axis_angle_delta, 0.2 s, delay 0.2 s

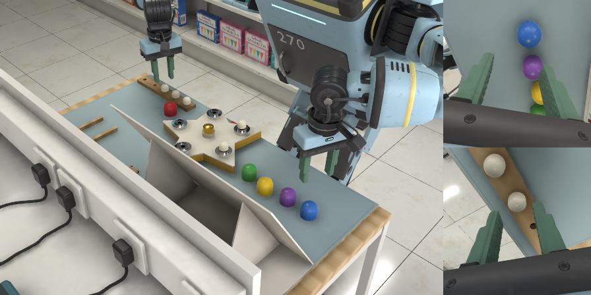R 355 -326 73, 1 1 -100, 96 -28 1, 35. L 432 283 118, 0 0 -100, 92 -39 1, 51. Base. Camera 1117 694 809, -55 -56 -62, -71 71 -1

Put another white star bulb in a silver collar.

right position: 0.1 0.1 -3.2; rotation: -0.18 0.38 -0.91 0.1
left position: 0.0 0.0 0.0
base: 0.0 0.0 0.0
